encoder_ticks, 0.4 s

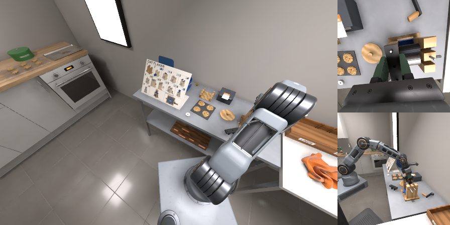R joints 55 39 81 8 41 159, 417 -478 188, 26 -21 -94, -62 -78 0, 29. Torso joints 577. Base. Head -7 52. Camera 15 157 738, 61 -7 -79, -12 -99 0
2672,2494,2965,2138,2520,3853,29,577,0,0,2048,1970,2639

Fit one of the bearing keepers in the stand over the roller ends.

2672,2513,2975,2142,2492,3847,0,577,0,0,2048,1970,2639
